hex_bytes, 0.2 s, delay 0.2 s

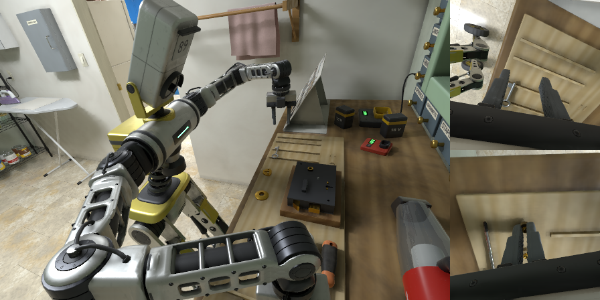R 54 505 201, 0 100 0, -98 0 20, 8. L 177 428 876, 0 100 0, 98 0 -22, 45. Base. Camera 539, -7 52 85, 99 14 0

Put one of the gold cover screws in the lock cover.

7967D46D07FD801756FFF800800800800800800979800800800
